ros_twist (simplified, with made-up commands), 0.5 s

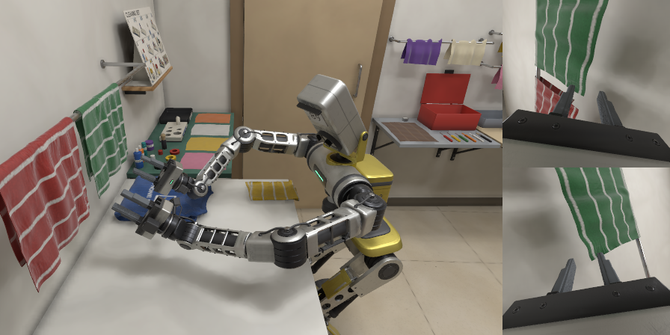R 705 -29 1039, 81 9 57, -57 -6 82, 41. L 732 164 1037, 81 -13 58, 57 -9 -82, 43. Base. Camera 535 915 1526, -17 -86 -48, -98 18 2

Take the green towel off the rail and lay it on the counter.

right_twist: {linear: {x: 0.032, y: 0.007, z: 0.027}, angular: {x: 0.01, y: 0.00, z: 0.00}}
right_gripper: {position: 0.041}
left_twist: {linear: {x: 0.036, y: -0.003, z: 0.027}, angular: {x: 0.00, y: 0.00, z: 0.00}}
left_gripper: {position: 0.043}
cmd_vel: {linear: {x: 0.000, y: 0.000}, angular: {z: 0.000}}
